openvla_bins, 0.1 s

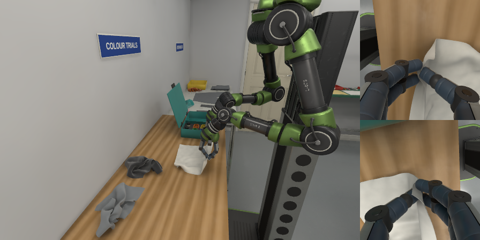R 202 85 1170, 0 92 38, 95 12 -28, 0, tips 0 -5 146, 12 2 147, -12 5 148. L 144 179 943, 1 92 39, -97 -9 23, 0, tips 0 8 145, 12 -5 146, -12 -7 146. Base. Camera 1494, 0 -92 -38

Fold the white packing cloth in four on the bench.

118 118 126 128 128 128 0 128 128 128 128 128 128 128 128 128 118 118 126 128 128 129 0 128 128 128 128 128 128 128 128 128 128 128 128
